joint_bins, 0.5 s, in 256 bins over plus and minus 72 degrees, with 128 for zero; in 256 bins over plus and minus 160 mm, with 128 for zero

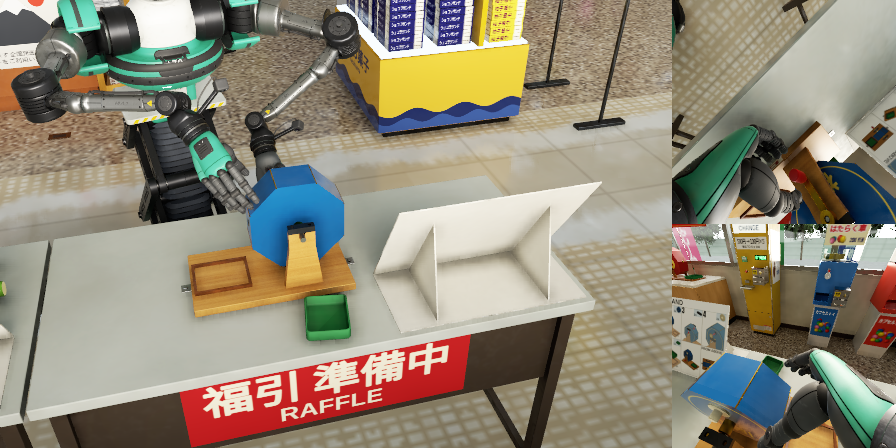R joints 91 29 -81 81 58 -51 83, 674 -7 242, 12 56 -82, 98 -21 0, 96, tips 15 -12 123, 21 106 124, 4 106 126, -13 107 122, -28 102 103. L joints 93 47 -125 123 3 -65 -83, 516 132 88, 98 -22 0, -4 -16 99, 55, tips 15 -12 124, 21 -82 125, 4 -82 125, -12 -83 121, -28 -85 110. Torso joints 239. Base. Camera 1804 -356 951, -74 36 -57, 44 90 -1

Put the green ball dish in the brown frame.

129 130 129 130 129 127 127 255 128 128 128 128 128 128 128 128 128 128 128 128 128 128 128 128 128 128 128 128 128 128 147 128 128 128 128 128 128 128 128 128 128 128 128 128 128 128 128 128 128 128
